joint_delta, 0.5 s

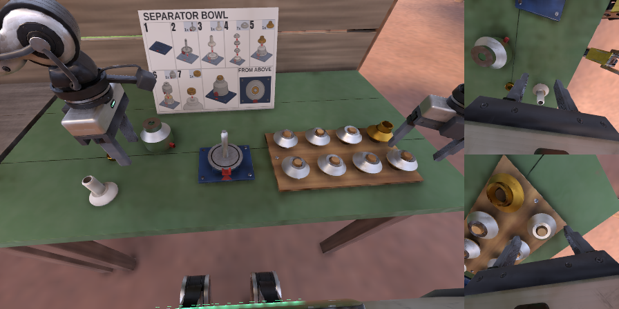R joints 105 84 -110 99 -89 85 -135, 382 -462 85, 0 0 -100, -50 -87 0, 86. L joints 98 56 -92 122 -84 91 -20, 367 199 138, 0 -1 -100, -100 -6 0, 52. Torso joints 377. Base. Head -3 52. Camera 115 -3 423, 62 -3 -78, -4 -100 0

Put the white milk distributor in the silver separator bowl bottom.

R500499500499500500500500 L455710489542447486331500 B500500500 E500500
